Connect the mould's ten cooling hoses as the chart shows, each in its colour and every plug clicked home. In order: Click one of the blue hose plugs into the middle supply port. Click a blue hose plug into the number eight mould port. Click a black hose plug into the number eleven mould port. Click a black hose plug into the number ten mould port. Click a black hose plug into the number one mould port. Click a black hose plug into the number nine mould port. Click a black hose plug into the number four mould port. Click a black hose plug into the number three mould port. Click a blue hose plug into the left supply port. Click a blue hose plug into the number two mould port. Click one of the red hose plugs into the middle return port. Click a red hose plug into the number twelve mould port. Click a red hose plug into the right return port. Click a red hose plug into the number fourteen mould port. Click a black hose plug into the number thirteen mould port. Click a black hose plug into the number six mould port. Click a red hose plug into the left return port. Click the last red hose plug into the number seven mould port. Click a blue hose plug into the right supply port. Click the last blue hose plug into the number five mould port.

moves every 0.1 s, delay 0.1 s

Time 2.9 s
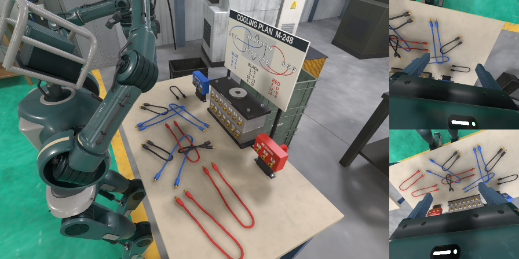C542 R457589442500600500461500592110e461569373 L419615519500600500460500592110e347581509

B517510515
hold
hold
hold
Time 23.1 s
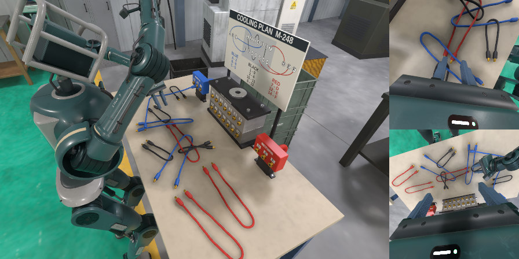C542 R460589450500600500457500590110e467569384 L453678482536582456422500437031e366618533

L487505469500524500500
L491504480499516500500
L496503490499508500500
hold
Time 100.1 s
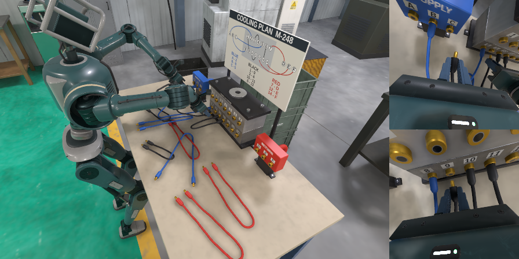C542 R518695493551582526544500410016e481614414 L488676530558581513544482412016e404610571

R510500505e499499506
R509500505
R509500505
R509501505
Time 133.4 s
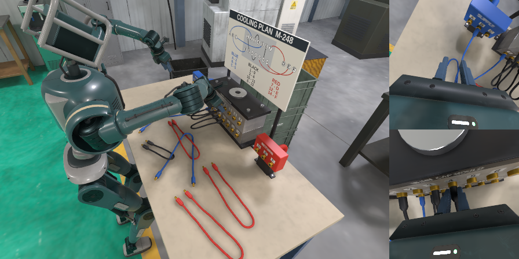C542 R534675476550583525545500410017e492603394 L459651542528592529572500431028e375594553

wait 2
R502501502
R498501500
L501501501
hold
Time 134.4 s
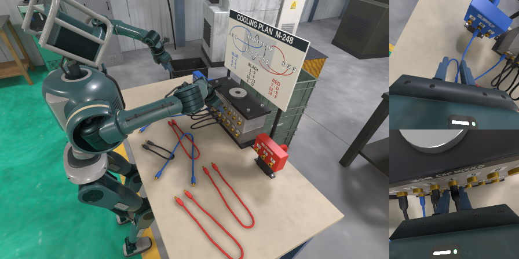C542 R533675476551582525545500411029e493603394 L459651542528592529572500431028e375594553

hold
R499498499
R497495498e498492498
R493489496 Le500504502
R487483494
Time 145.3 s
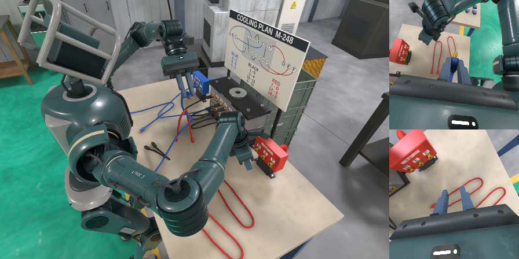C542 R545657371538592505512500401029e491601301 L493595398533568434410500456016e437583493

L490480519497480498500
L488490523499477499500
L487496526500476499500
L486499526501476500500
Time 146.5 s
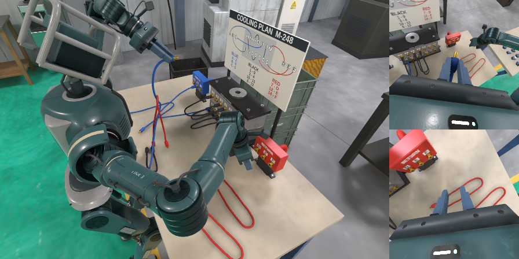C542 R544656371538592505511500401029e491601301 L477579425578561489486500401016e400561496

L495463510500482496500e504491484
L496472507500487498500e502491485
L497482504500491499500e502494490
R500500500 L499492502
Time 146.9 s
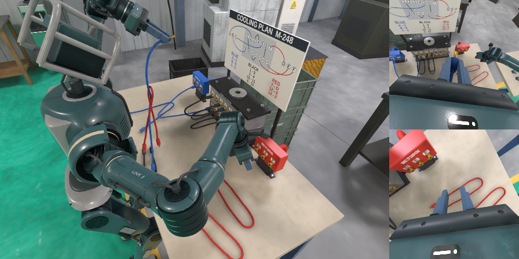C542 R544656371539592505511500401029e491601301 L475565429581558508510500400016e402557489

hold
hold
hold
hold
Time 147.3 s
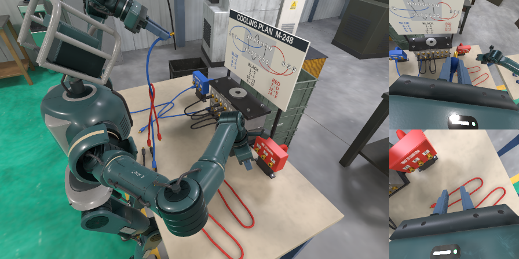C542 R544656371538592505512500401029e491601301 L475565430581557509511500401016e402557488

hold
hold
hold
hold
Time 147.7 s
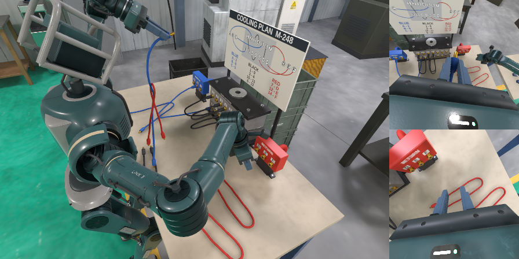C542 R544656371538592505511500401029e491601301 L475565430581557509511500401016e402557488

hold
hold
hold
hold
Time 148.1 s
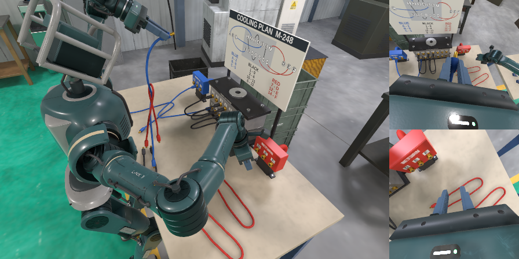C542 R544656371538592505511500401029e491601301 L475565430581557509511500401016e402557488

hold
hold
hold
hold
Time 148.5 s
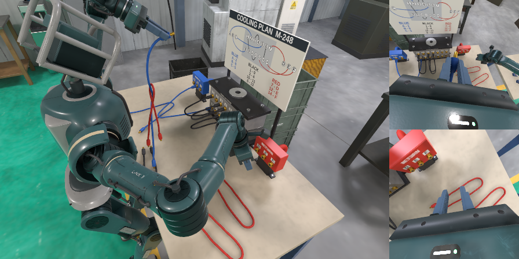C542 R544656371538592505511500401029e491601301 L475565430581557509511500401016e402557488

hold
hold
hold
hold
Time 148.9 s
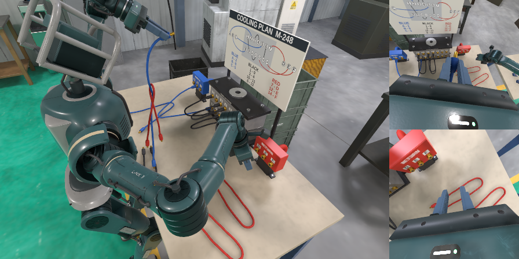C542 R544656371538592505511500401029e491601301 L475565430581557509511500401016e402557488

hold
hold
hold
hold
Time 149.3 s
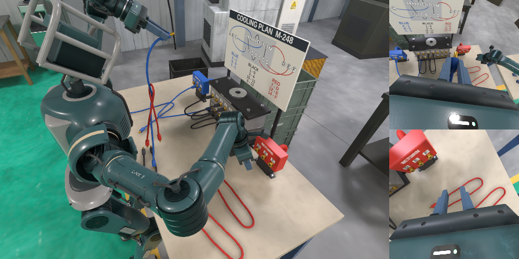C542 R544656371538592505511500401029e491601301 L475565430581557509511500401016e402557488

hold
hold
hold
R497498500502498499503
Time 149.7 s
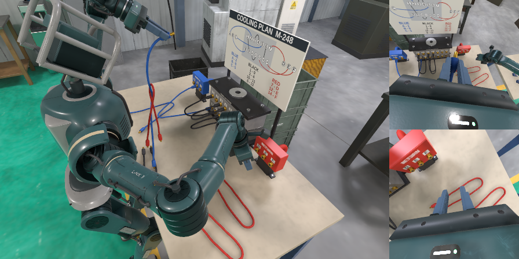C542 R544656371538592505511500401029e491601301 L475565430581557509511500401016e402557488

R494495501504494499511
R489491502506488498500
R484488504509484498505 L500499500
R480485505512480498500
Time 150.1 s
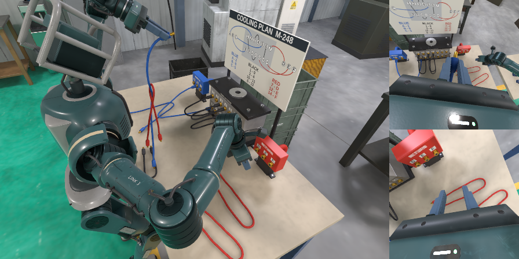C542 R541654372539591516524506403044e489604297 L475565430581557509511500401016e402557489

R477484506513477497500
R476483507514476497500
R475483507514476497500
R475484508514476497500
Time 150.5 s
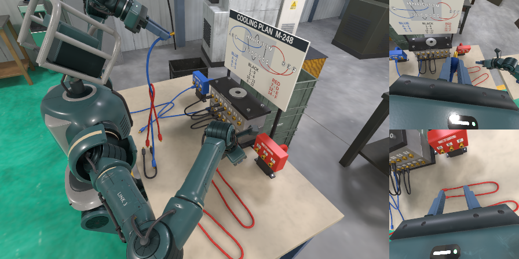C542 R531647374533583545555522419045e479614286 L475564430581557509511500401016e402557489

R473485510514476497500
R473485512514476497500
R473486512513476497500
R472487514513476497500
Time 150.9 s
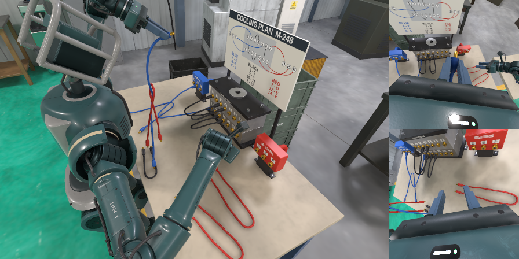C542 R518639379515568572582532453045e471623280 L475564430581557509511500401016e402557489

R471488516514475497500
R471489517514475497500
R471490518514476497500
R470491520514476497500
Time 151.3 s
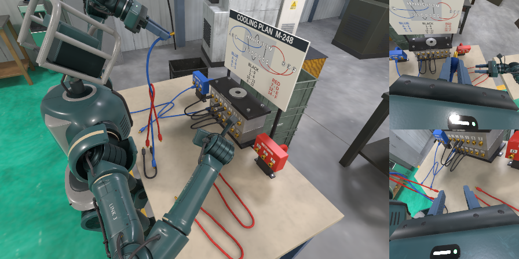C542 R508635385493554584593533487045e471623280 L475564430581557509511500401016e402557488

R470492521514475497500
R470493522514476497500
R470495524514476497500e521480516
R470496524514476497500
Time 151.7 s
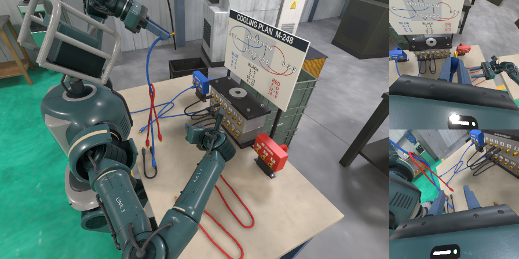C542 R495632395464538585592528527045e476619283 L475565430581557509511500401016e402557488

R470495525514476496500
R469497526514476497500
R470498526514476497500
R472499524513478497500e530491538
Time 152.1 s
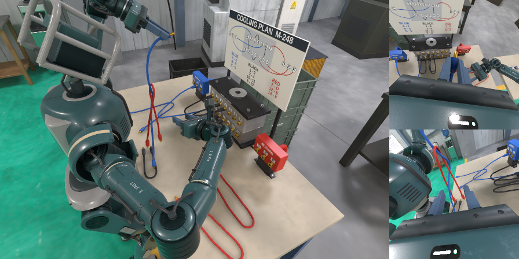C542 R482630406437524574577514562045e488611294 L475564430581557509511500401016e402557488

R476499521511482497500e525494537
R483499515508487498500e517497527
R489499509505491499500
R495499504503496500500
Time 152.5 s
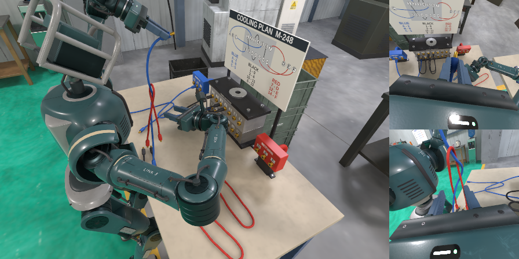C542 R473630414420517558559501581045e500608311 L475565430581557509511500401016e402558488

R499500501
hold
hold
hold
R497499501500500500497
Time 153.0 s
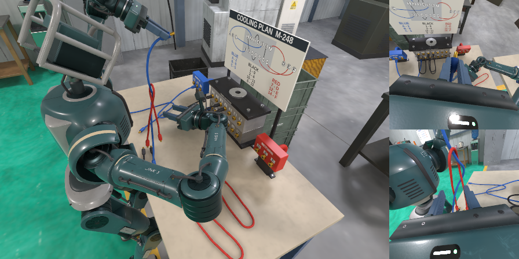C542 R472630415420517558558500581045e501609311 L475564430581557509511500401016e402558488

R493498503500500500491
R487496507
R482494510500500500496
R480494511
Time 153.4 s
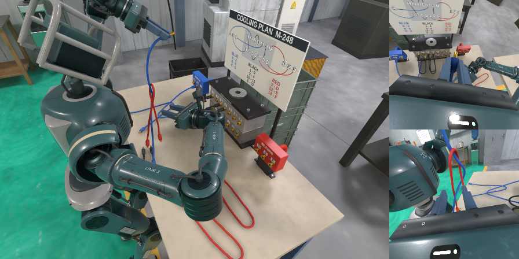C542 R468629417420517558558500581032e501608313 L475565430581557509511500401016e402558488

R480496511
R481499511
R483501511e504494512
R485502510
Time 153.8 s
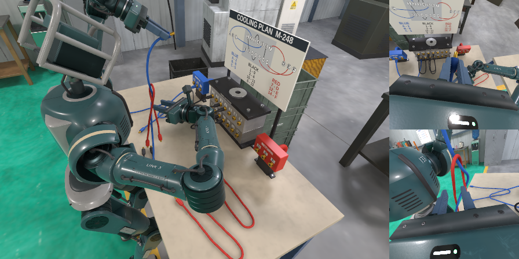C542 R461627421420517557558500581031e503607316 L475564430581557509511500401016e402558488

R487502509
R490502507
R494502504
R497501502
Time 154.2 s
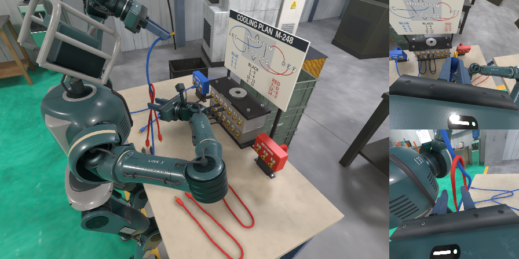C542 R455628425420517558558500581031e504606320 L475565430581557509511500401016e402557488

hold
hold
R500500500500500500476
hold
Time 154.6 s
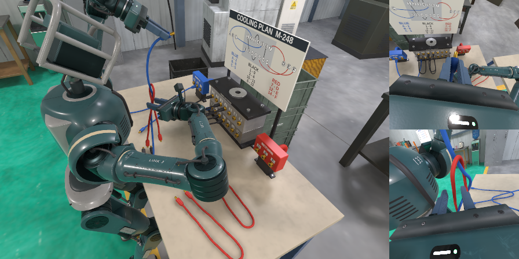C542 R455628425420516558558500581031e504606321 L475565430581557509511500401016e402557488

hold
hold
hold
hold
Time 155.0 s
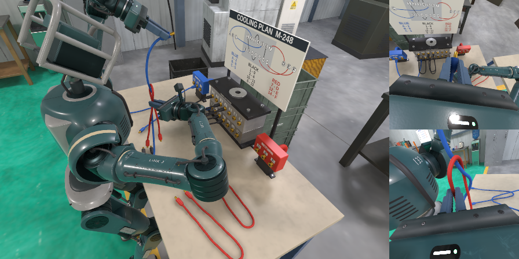C542 R455628425420516557558500581008e504606321 L475564430581557509511500401016e402557488

hold
R500500500500500499497
hold
R500500500500500500500
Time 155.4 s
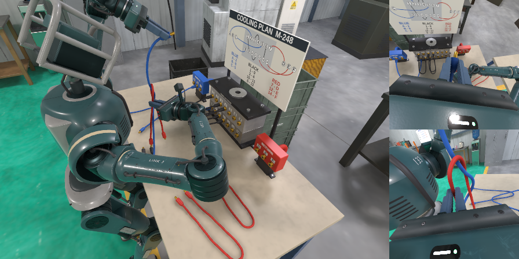C542 R455628425420517557558500581007e504605321 L475564430581557509511500401016e402557488

hold
hold
hold
hold
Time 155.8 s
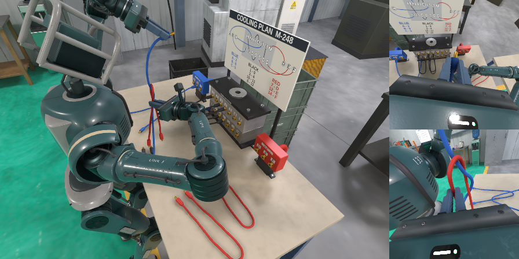C542 R455628425420517557558500581007e504606321 L475565430581557509511500401016e402557488

hold
hold
hold
hold
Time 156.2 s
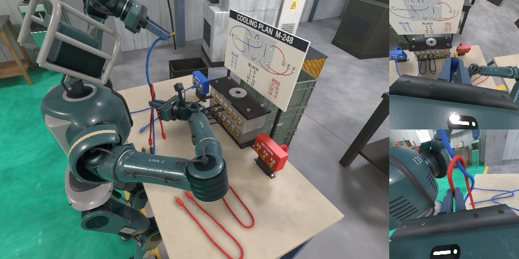C542 R455628425420517557558500581007e504606321 L475565430581557509511500401016e402557488

R502500498 L499500503
R506501495499501499500 L499499508
R511503491 L498498515
R514504488499501499500 L497498520
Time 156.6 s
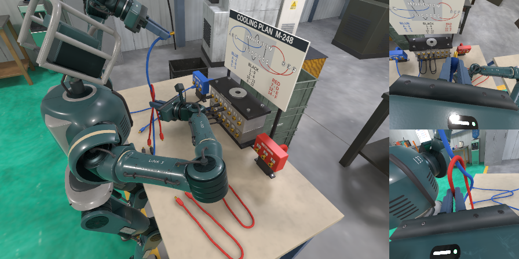C542 R456628425420518558559500581007e504605320 L475564431582557509511500401016e401558490

R519504485499502498500 L496497525
R522504482498503498500 L495497529500499501500
R522505481498503498500e489501480 L495497531
R522506481498502498500e490501482 L495496531
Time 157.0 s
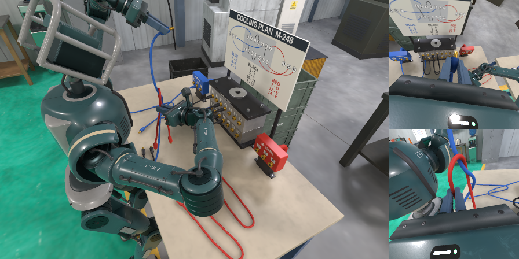C542 R463630418423520560561500579007e501607312 L473564442581557509511500401016e398562497

R523506481498502498500e490503482 L495496532
R523506481498502498500e491504485 L495496532
R522506481498502497500e491505486 L495496531
R523505481498502497500e491504486 L495496531
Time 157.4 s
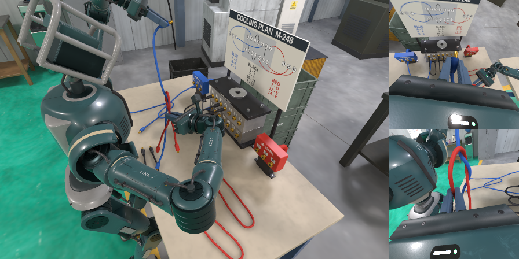C542 R473632410425524562564501577007e496608304 L472563455581557509511500401016e394568505

R523505481499502498500e491504487 L495496531
R523505481499502498500 L495496531
R522505481498503498500 L495497531
R522504481498503497500 L496497531
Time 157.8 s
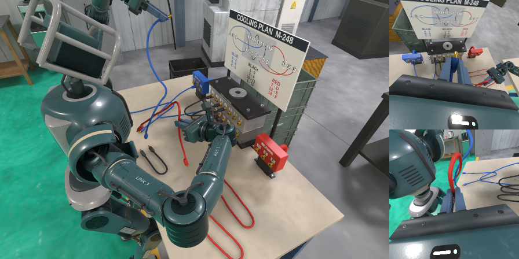C542 R484635401429529564567501574007e491611298 L469561470581557509511500401016e388575512

R522505482498502498500 L496497530
R523505482498502498500 L496497530
R520504483499502498500 L496497527
R516503486499502498500 L496498523
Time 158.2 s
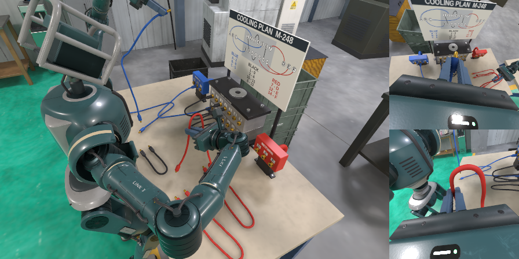C542 R493637393433533566570501571007e489613294 L467560483581558509511500401016e385580516

R512503490 L497498516e493504503
R508502495 L499499510
R503501497 L499499505
hold
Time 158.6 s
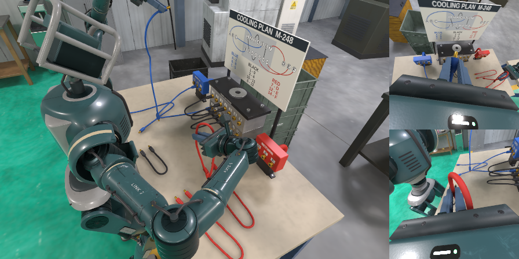C542 R498638389434534567571500570007e488613294 L467560489581557509511500401016e383582517

hold
L500500499
hold
hold
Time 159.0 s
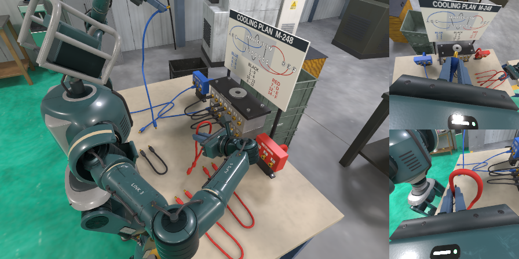C542 R498638389434534567571500570007e488613294 L466560490581557510511500401016e383582517

hold
hold
hold
hold
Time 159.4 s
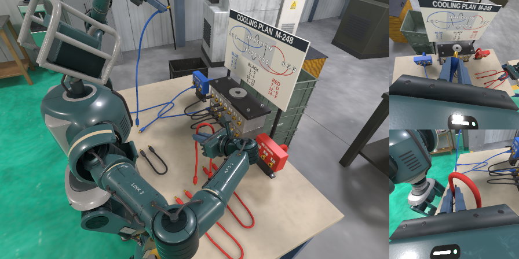C542 R498638389434534567571500570007e488613294 L466560490581557510511500401016e383582517

hold
hold
hold
hold
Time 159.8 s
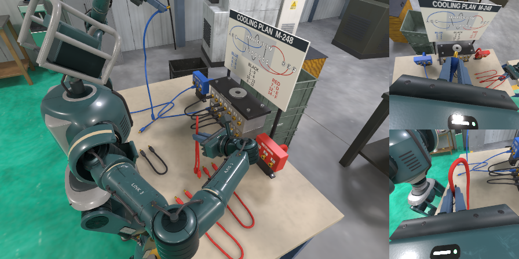C542 R498638389434534567571500570007e488613294 L466560490581557510511500401016e383582517

hold
hold
hold
hold
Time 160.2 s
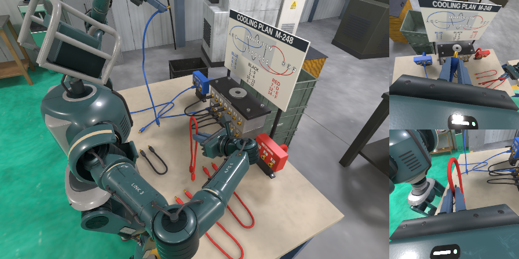C542 R498638389434534567571500570007e488613294 L466560490581557510511500401016e383582517

hold
hold
hold
hold
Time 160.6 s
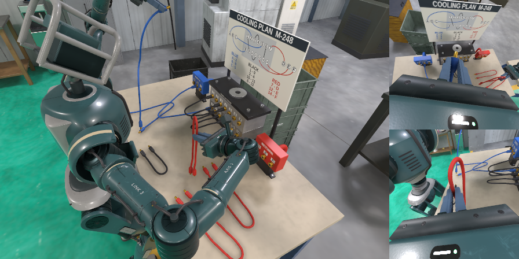C542 R498638389434534567571500570007e488613294 L466560490581557510511500401016e383582517

hold
hold
hold
hold
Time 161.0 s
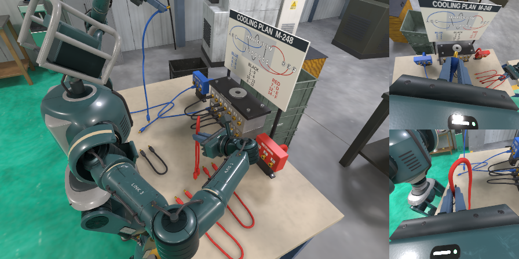C542 R498638389434534567571500570007e488613294 L466560490581557510511500401016e383582517

hold
hold
hold
hold
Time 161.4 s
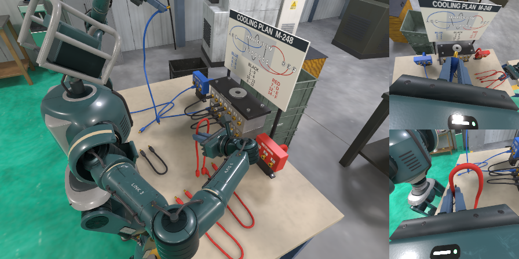C542 R498638389434534567571500570007e488613294 L466560490581557510511500401016e383582517

hold
hold
hold
hold
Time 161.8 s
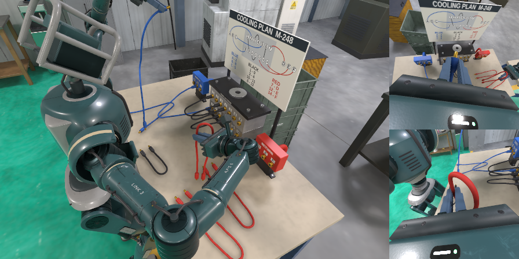C542 R498638389434534567571500570007e488613294 L466560490581557510511500401016e383582517

hold
hold
hold
hold
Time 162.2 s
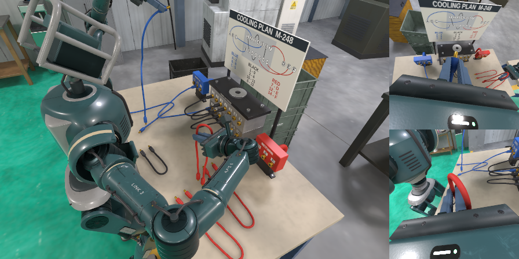C542 R498638389434534567571500570007e488613294 L466560490581557510511500401016e383582517

hold
hold
hold
hold
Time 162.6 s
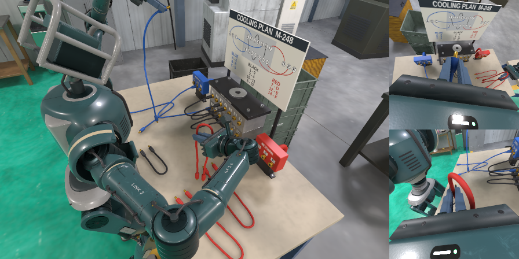C542 R498638389434534567571500570007e488613294 L466560490581557510511500401016e383582517

hold
hold
hold
hold
